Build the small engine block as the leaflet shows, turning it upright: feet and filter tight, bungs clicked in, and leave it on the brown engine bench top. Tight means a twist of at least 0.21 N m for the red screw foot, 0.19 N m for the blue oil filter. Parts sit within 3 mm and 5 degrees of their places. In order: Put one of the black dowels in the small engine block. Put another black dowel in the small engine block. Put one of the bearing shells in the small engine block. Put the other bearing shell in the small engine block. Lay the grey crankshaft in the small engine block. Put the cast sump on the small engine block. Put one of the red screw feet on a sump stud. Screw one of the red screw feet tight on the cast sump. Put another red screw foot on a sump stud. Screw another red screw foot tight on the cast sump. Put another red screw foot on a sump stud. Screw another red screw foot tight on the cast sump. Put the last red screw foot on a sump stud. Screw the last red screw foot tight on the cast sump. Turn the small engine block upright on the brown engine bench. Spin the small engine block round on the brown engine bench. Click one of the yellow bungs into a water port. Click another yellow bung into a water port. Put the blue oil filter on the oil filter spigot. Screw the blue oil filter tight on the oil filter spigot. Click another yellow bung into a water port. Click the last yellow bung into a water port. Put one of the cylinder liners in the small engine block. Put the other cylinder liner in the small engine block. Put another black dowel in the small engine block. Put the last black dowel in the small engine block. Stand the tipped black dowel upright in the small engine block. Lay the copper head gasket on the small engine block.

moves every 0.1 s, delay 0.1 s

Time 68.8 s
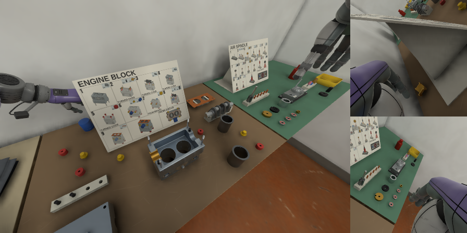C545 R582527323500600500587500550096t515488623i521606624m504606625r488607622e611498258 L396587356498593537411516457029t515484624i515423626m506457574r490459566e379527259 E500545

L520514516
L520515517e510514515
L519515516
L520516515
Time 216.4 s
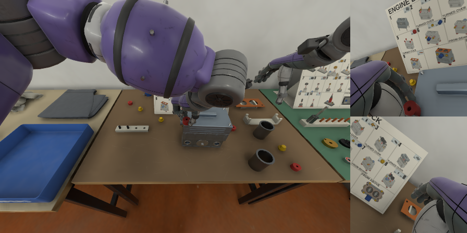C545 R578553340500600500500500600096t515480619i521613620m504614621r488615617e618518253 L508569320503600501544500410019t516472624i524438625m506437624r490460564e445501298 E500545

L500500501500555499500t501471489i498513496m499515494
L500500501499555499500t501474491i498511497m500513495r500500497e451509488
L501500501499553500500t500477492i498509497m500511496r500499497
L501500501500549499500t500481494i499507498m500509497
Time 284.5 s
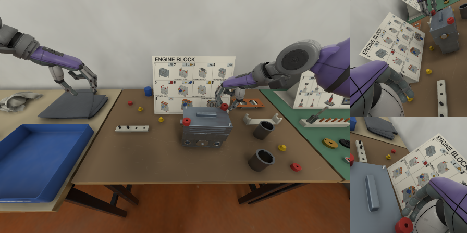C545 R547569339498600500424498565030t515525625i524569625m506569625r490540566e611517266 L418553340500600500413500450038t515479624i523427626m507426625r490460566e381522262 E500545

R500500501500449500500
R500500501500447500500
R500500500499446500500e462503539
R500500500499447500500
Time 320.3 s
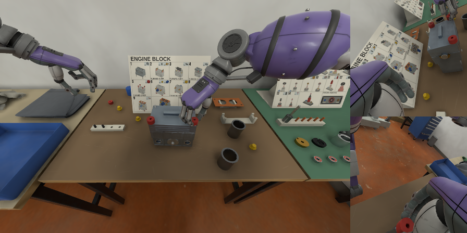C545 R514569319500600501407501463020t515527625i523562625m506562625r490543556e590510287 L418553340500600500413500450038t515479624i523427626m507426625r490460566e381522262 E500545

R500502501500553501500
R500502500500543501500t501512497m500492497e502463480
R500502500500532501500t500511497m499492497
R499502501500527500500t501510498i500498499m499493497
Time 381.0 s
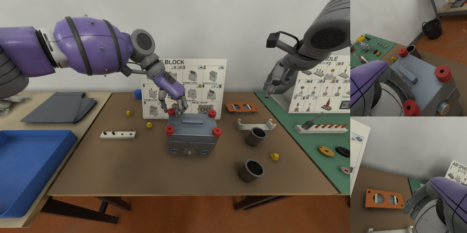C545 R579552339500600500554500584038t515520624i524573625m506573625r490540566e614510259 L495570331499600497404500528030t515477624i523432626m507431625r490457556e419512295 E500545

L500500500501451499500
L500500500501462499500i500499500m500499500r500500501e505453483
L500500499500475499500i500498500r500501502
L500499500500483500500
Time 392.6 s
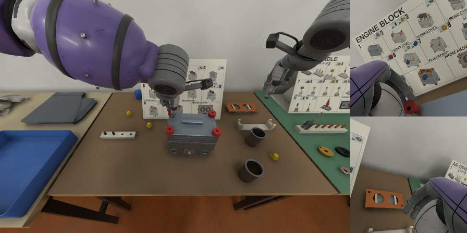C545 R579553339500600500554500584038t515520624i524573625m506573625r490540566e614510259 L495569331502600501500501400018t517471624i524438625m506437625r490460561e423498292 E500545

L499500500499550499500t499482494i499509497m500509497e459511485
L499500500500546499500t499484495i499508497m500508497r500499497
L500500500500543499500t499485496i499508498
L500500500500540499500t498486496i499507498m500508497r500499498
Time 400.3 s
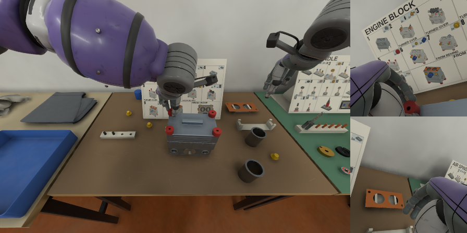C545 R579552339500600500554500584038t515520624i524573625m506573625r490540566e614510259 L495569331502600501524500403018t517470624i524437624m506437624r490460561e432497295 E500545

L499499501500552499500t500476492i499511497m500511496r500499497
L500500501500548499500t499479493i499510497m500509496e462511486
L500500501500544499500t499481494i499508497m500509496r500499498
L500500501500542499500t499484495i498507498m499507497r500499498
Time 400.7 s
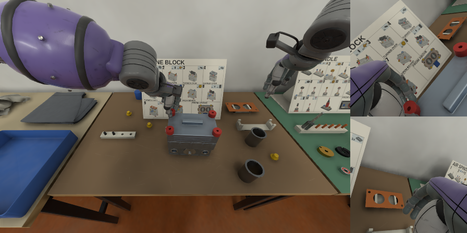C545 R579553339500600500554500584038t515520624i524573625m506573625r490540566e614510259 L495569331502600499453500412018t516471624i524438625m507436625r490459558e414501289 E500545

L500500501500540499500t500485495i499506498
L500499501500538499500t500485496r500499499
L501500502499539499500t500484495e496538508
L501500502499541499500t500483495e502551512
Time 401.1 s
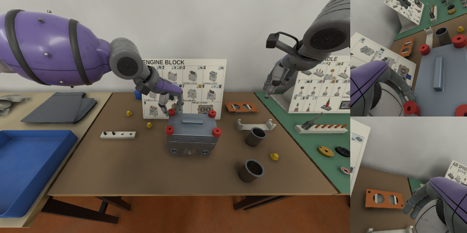C545 R579553339500600500554500584038t515520624i524573625m506573625r490540566e614510259 L495569331501600498408500460019t516472624i524438625m506437624r490457556e407512289 E500545

L500500501499545499500
L500500501499549500500
L501500501499551500500t500482494i498507498m500508497
L501500500499552499500
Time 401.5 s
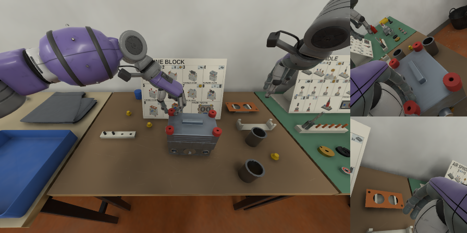C545 R579552339500600500554500584038t515520624i524573625m506573625r490540566e614510259 L495569331499600498402500519019t516471624i524437625m506436625r490457556e413523294 E500545

L501500500499553499500e551503519
L502500500499554500500
L502500500500553501500i499509498e558493512
L502500499499554501500t499482495
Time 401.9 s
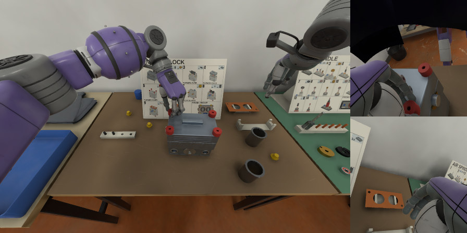C545 R579552339500600500554500584038t515520624i524573625m506573625r490540566e614510259 L495569331499600498444501583019t516471624i523437625m506436625r490457556e432526301 E500545

L502500499499552501500e552483501
L502500499499551500500t499483495i499508497e547470497
L501500499500544500500t499483495i499506498m500507498e536468495
L501499499500526501500t498484495m500506498
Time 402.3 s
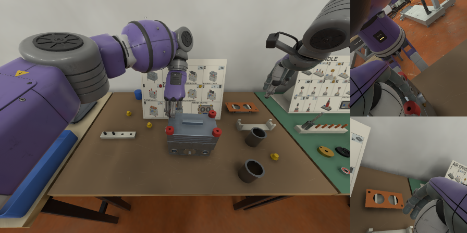C545 R579553339500600500554500584038t515520624i524573625m506573625r490540566e614510259 L495569331498600500515501599019t516471624i524438625m506437625r490457556e454519303 E500545

Lt498485495i499505498
hold
Lt499486496m500506498
Lt499485495
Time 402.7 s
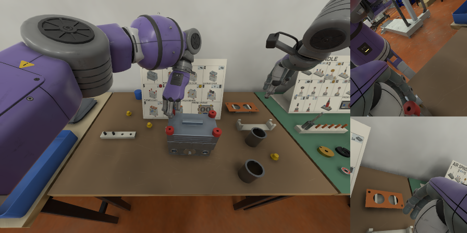C545 R579553339500600500554500584038t515520624i524573625m506573625r490540566e614510259 L495569331497600500529501596019t516471624i524438625m506436625r490457556e459515301 E500545

Lt499489497i499504499m500505498
L501500499500497500500t500497500i500501500m500501500
L501500499500492500500t500501500i500499500m500499500
L501500499500482500500t500501500i500499500m500499500e491498501
L501500499500472500500t500501500i500498500m500498500
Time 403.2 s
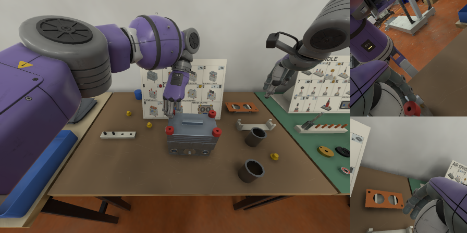C545 R579553339500600500554500584038t515520624i524573625m506573625r490540566e614510259 L495569331497600500517500599023t516474624i524437625m506435625r490457556e457515302 E500545

L500500500500461500500t500502500i500497500m500497500
L500500500500453499500i500497500
L499500501500449499500
L499499500499448499500e445503493
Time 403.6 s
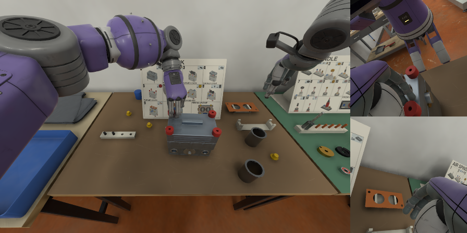C545 R579553339500600500554500584038t515520624i524573625m506573625r490540566e614510259 L495569331497600499462500593027t515476625i524434625m506433625r490457556e446515302 E500545

L500499500500449499500m500499500r500501502
L500500501500448499500i500499500r500501505
L500499501500448499500i500498500m500499500r500502506e454485480
L499499500500447499500m500499500r500502506
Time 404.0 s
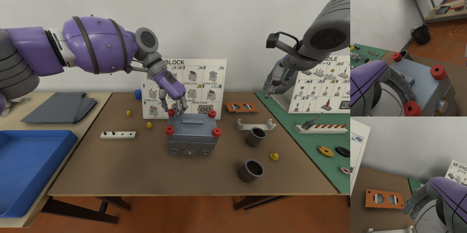C545 R579553339500600500554500584038t515520624i524573625m506573625r490540566e614510259 L495569331499600497405500531028t515476624i524432625m506432625r490459561e420512295 E500545

L500499500500449499500r500501505e474468478
L500500500500450499500
L501500500501453500500e509441478
L502500499501456500500r500500501
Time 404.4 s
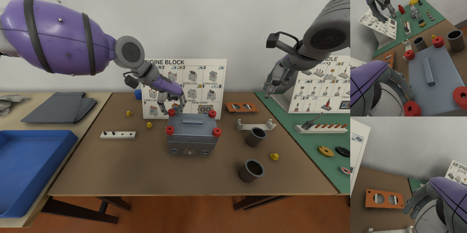C545 R579552339500600500554500584038t515520624i524573625m506573625r490540566e614510259 L496569331501600497408500460030t515476624i524431625m506431625r490460565e415494287 E500545

L500499500501464500500
L497499500500475500500e539458483
L497499501500482500500e518484492
L498500501500484500500e509494497
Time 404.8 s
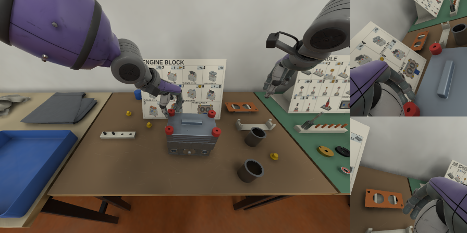C545 R579553339500600500554500584038t515520624i524573625m506573625r490540566e613510259 L495569331502600498430500429030t515476624i524431625m506431625r490460566e429476280 E500545

L500500500500484500500e504498500
L502499500500484500500e496505503
L501500501500479500500e490512507
L499501501500466501500e490521515
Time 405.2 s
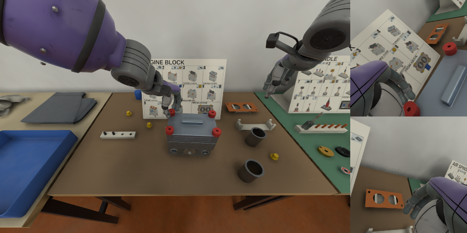C545 R579552339500600500554500584038t515520624i524573625m506573625r490540566e614510259 L495569331503600499453500412030t515476624i524431625m506431625r490460566e429477281 E500545

L499500501501455501500e498528522
L500499501501449500500e509532526
L501500500500448500500e519535528
L500501499499448500500
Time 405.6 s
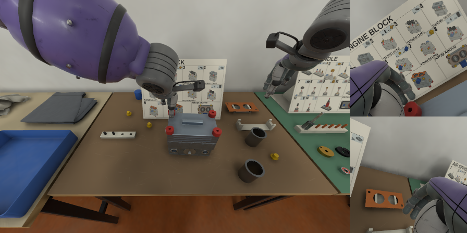C545 R579552339500600500554500584038t515520624i524573625m506573625r490540566e614510259 L495569332503600501511501401030t515476624i524431625m506431625r490460566e429486288 E500545

L499502499499448501500e544508513
L500501499500448501500
L501501499500447501500t500499500e544507506
L501501499499448501500
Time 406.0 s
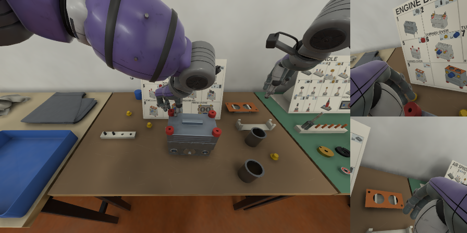C545 R579553339500600500554500584038t515520624i524573625m506573625r490540566e614510259 L494569332502600503577501436030t515476625i524431625m506431625r490460566e444492295 E500545

L501500499499455501500
L501500499500475500500
L500501499500491500500
hold
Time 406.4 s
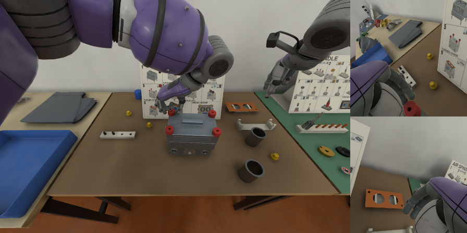C545 R579552339500600500554500584038t515520624i524573625m506573625r490540566e614510259 L495569331500600503598501483029t515475625i524431625m506431625r490460566e456497296 E500545

hold
L500500500500503500500t500496500i500502500m500504500
L500500500500508500500t500495500i500504500m500505500
L500500500500517500500t500495500m500505500e492492497
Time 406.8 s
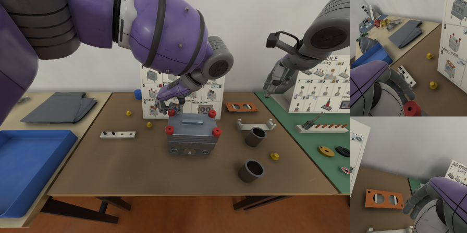C545 R579552339500600500554500584038t515520624i524573625m506573625r490540566e614510259 L495569331500600503598501480027t515474625i524432625m506433625r490460566e456497297 E500545

L499500500500527500500t499500500i500504501m500504500
L499500500500539500500t499498499i500499500m500501500e472494498
L499500500500547500500t499487496i499503499m500504498r500500499
L500500500500550500500t501476492i498508497m500508496r500500497
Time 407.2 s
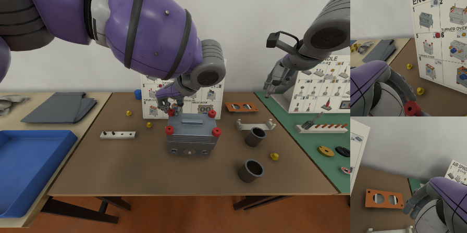C545 R579552339500600500554500584038t515520624i524573625m506573625r490540566e614510259 L495569331501600503579501439023t516473625i524435625m506436625r490460566e449494296 E500545

L500500500500552500500t502474491i498510497m499510496
L500500501500552499500t502474491i499511497m499510496r500500497
L500499501500551499500m500511495r500500497e450506488
L500500501500551499500t501476492m500510496
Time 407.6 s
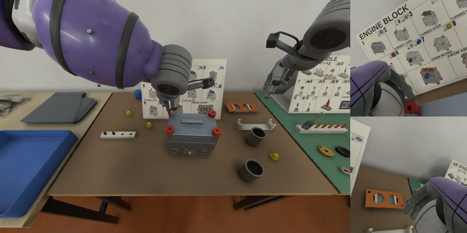C545 R579552339500600500554500584038t515520624i524573625m506573625r490540566e614510259 L495569331502600501516501401019t516470624i524436625m505437625r490460562e430494293 E500545

L500500500500552499500t501477492i498510497r500500497
L501500500499547499500t501479493i498509497m500509496r500499497e467511488
L501500500499544500500t501481494i498508497m500508497
L501500500500540500500t501483495r500499498
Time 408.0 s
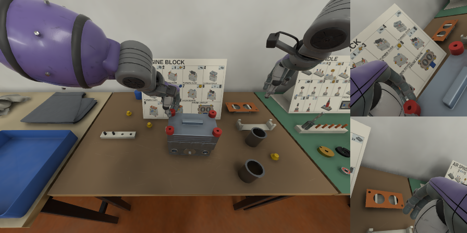C545 R579552339500600500554500584038t515520624i524573625m506573625r490540566e614510259 L495569331502600498440500420019t515470624i524435625m506437625r490459558e411500287 E500545

L501500500501537499500i499508498m500508497r500499498
L501499500500536499500i499507498e490532505
L501500500500539500500r500499499e494551511
L501500500500543500500
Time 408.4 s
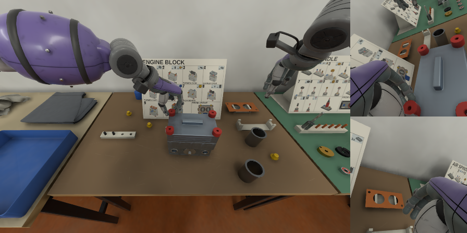C545 R579552339500600500554500584038t515520624i524573625m506573625r490540566e614510259 L495569331502600498410500456019t515471624i523436625m506437625r490458557e408507288 E500545

L501500499500547500500
L501500499500551500500t501483495m500506497r500499499
L501500499499553500500
L501500498499553500500
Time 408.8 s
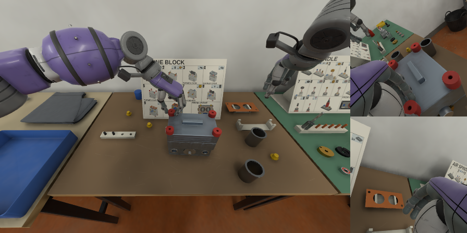C545 R579552339500600500554500584038t515520624i524573625m506573625r490540566e614510259 L495569331500600498403501524019t516471624i523435625m506437625r490457556e413523294 E500545

L501500498500552500500e551502518
L501500498500553501500e555494514
L500500498500553502500
L500500498500552502500t500482494i499508498m500507498
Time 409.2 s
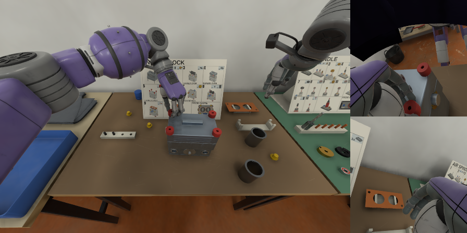C545 R579553339500600500554500584038t515520624i524573625m506573625r490540566e614510259 L495570331499600498455501589019t516471624i523435625m506437624r490457555e440525302 E500545

L500500498500552501500e550485502
L500500498501553501500e544469497
L499499498501542502500e533469495
L499499499500522502500
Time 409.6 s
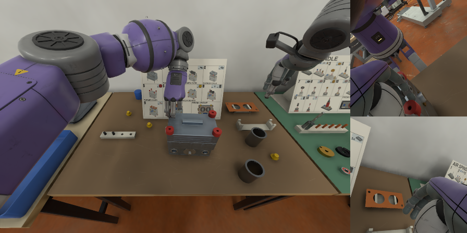C545 R579553339500600500554500584038t515520624i524573625m506573625r490540566e614510259 L495569331499600500518500598019t516471624i523436625m506438625r490457555e454518302 E500545

L499499499500507502500
hold
Lt499482495i499506498m500505498
hold
L499500499500499502500t499490498i500504499m500503499
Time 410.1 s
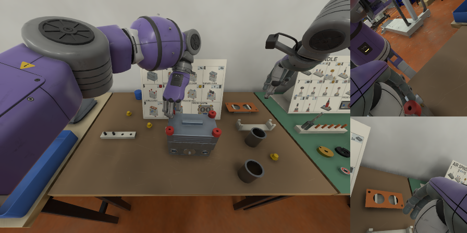C545 R579553339500600500554500584038t515520624i524573625m506573625r490540566e614510259 L495570331498600500529501596019t516471624i523436625m506438625r490457555e459515302 E500545

L499500499500496501500t500499500i500501500m500501500
L499500499500490501500t500501500i500499500m500499500
L499500499500480501500t500501500i500498500m500498500
L499500499500468501500t500501500i500497500m500497500e479498502
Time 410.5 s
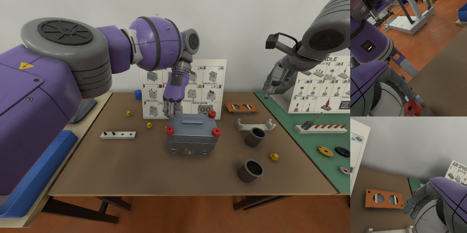C545 R579553339500600500554500584038t515520624i524573625m506573625r490540566e614510259 L495570331498600500523501597022t516473625i524436625m506437625r490457555e458516302 E500545

L499500500500456501500t501501499i500497500m500497500
L498500500500448501500t502501499m500497500
L498500500500445500500
L499499500500445500500m500499500e440503491
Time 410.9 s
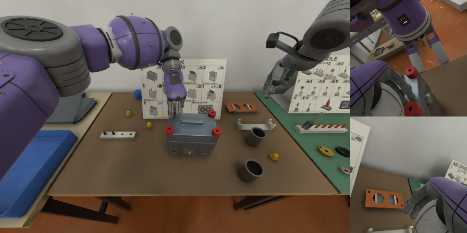C545 R579553339500600500554500584038t515520624i524573625m506573625r490540566e614510259 L495570331498600498455500590028t516476624i523432625m506434625r490457555e438515301 E500545

L500498501500445500500i500501500
L499499501500445500500m500499500r500501501e449491482
L499499500500447499500t499500500i500500501r500502504
L499500499500447499500i500499500m500498500r500503506e467471477
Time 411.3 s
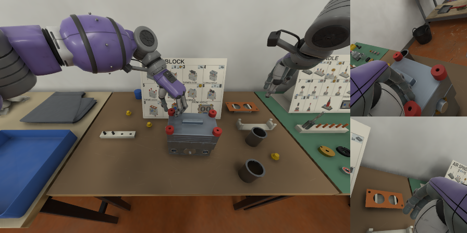C545 R579552339500600500554500584038t515520624i524573625m506573625r490540566e614510259 L495569331499600497408500540028t517476624i523433625m506433625r490457556e421513296 E500545

L499500499500450499500r500502506
L500499500501454500500i500499500m501499500r500501506
L500500500501467500500
L500499500500478500500r500500503e515463489
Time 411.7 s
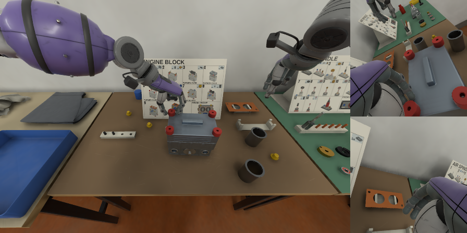C545 R579552339500600500554500584038t515520624i524573625m506573625r490540566e614510259 L495569331501600497405500468029t516476624i523432625m506431625r490460563e413499288 E500545

L500500500500483500500
L500500500501484500500r500500501
L500500499500484500500
L499499500500484500500e530471489
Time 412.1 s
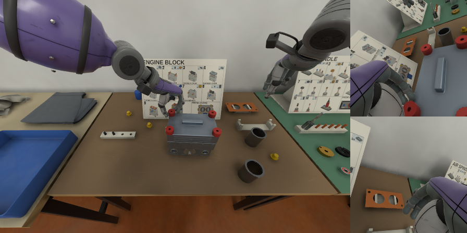C545 R579553339500600500554500584038t515520624i524573625m506573625r490540566e614510259 L495570331502600498420501440030t516476624i524431625m507431625r490460566e424480282 E500545

L499500500500483501500e523480491
L499500499500483501500e515489495
L500500500500481500500e505496498
L501499501500481499500e496505503
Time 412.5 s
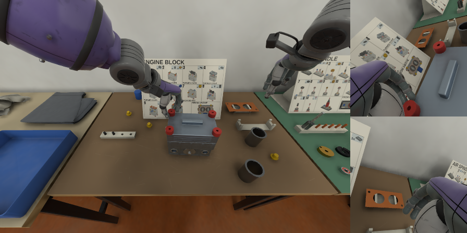C545 R579552339500600500554500584038t515520624i524573625m506573625r490540566e614510259 L495569331502600499437500422030t516476624i524431625m507431625r490460566e431475280 E500545

L500500501500481500500e491511507
L500500501500481500500e492512508
L500500500500471500500e495518513
L500501500500457500500e503525520
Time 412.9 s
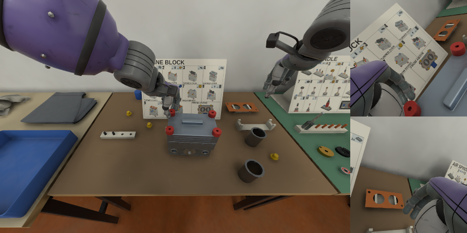C545 R579552339500600500554500584038t515520624i524573625m506573625r490540566e614510259 L495569331503600499458500409030t516476624i524431625m507431625r490460566e428478282 E500545

L500500501501448500500e513531526
L500500500500446501500e523534528
L500500499500446501500e533528524
L500501499500446501500e539523519
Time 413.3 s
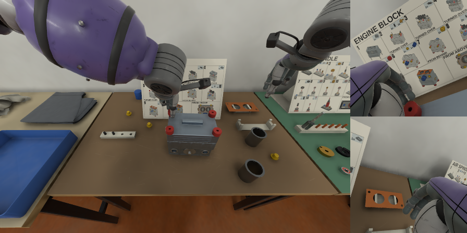C545 R579552339500600500554500584038t515520624i524573625m506573625r490540566e614510259 L495569332503600502536501407030t516476624i524431625m507431625r490460566e436493294 E500545

L501501499499446501500
L501502499499446500500e542510507
L501501499500447500500
L500500499500447501500e533511503
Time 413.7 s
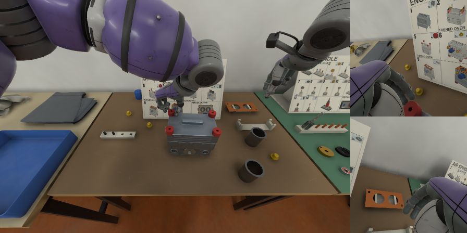C545 R579552339500600500554500584038t515520624i524573625m506573625r490540566e614510259 L494569331501600503592500461030t516476624i524431625m507431625r490460566e452499298 E500545

L500501499499455501500
L501500500500464500500e514518505
L500501499500470500500e516506501
L500501499499474500500e525484490
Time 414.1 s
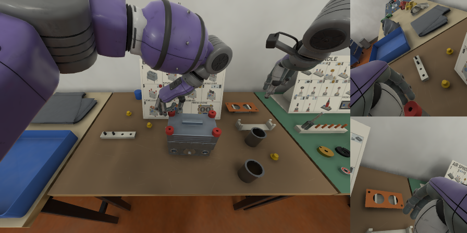C545 R579553339500600500554500584038t515520624i524573625m506573625r490540566e614510259 L494569331499600503599501517030t515476624i524431625m507431625r490460566e459504299 E500545

L501499501500483500500e522482489
L500498501501493500500
L499500500
hold
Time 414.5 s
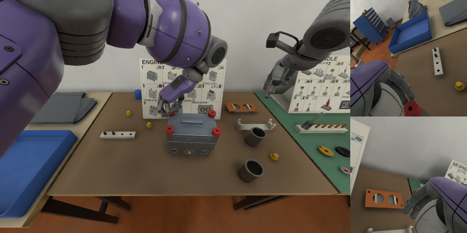C545 R579552339500600500554500584038t515520624i524573625m506573625r490540566e614510259 L495569331498600502591501542030t515476624i524431625m507431625r490460566e466499296 E500545

Lt500499500i500502500m500502500
L500500500500503500500t500493500i500505500m500505500
L500500501500507500500t500491500i500505500
L499500501500516500500t499500500i500505500m500505500e490503504
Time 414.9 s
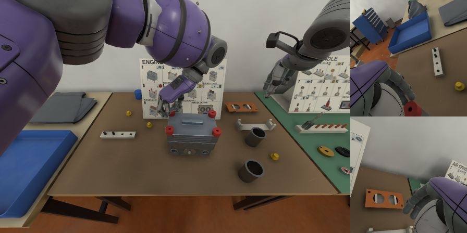C545 R579552339500600500554500584038t515520624i524573625m506573625r490540566e614510259 L494569331498600502591501541027t516475624i524433626m507433625r490460566e466499296 E500545

L499501500500526500500t500503500i500505500m500505500e479506506
L499501500500537500500t500487497i499506498m499505498r500500499e475501504
L500500500500546500500t502471490i498511495m499510495r500500497
L500499500500550500500t504459483i498515494m499513493
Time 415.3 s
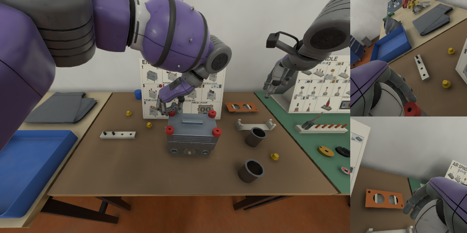C545 R579552339500600500554500584038t515520624i524573625m506573625r490540566e614510259 L494570331499600503600501506021t516475625i524439625m506438625r490460566e459499297 E500545

L499499500500550500500t503463484i498515494r500500497
L499499500500549500500t502464484i498517494m500515493r500500497e462494497
L499499501500551500500t501466485i497516494
L499499501500550499500t501468487i497515495m499514494r500500497
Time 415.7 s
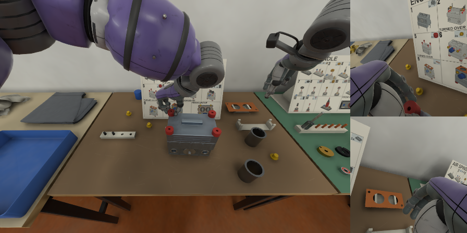C545 R579553339500600500554500584038t515520624i524573625m506573625r490540566e614510259 L495570331501600503577501437017t517471624i524439625m506438625r490460562e446495296 E500545

L499499501500550499500t500470488i497513495m499512494r500499497
L499499500500551500500t500473490i498512496m499511495e452503488
L499500500500550500500t500475491i498511496m500510496r500499498
L499500500499551500500t500476492r500499498e454509485
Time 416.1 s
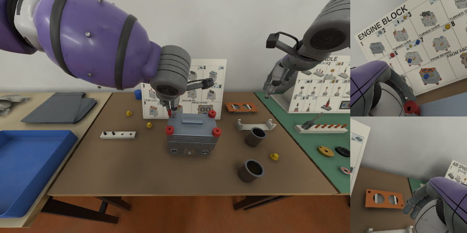C545 R579553339500600500554500584038t515520624i524573625m506573625r490540566e614510259 L495570331502600501505501400018t516471624i524438625m506437625r490459558e422497291 E500545

L499500500499551499500t499477492i498510496m500510496
L499500501500545499500t499478492r500499499
L499500501500540499500r500499499e482509493
L499500501500538499500t499476491i498512496m499511495
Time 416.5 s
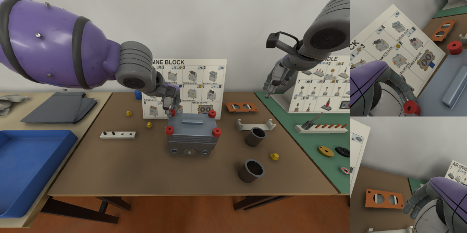C545 R579552339500600500554500584038t515520624i524573625m506573625r490540566e614510259 L495570331502600499445500416018t516471624i523438625m506437625r490458556e412501288 E500545

L500499501499537499500t500474490i498513495m499513494e488527502
L500499501499537499500t499473490i498514495e490544507
L500499501499530499500t499473489e495541508
L500499500500516499500t497472489i498515495
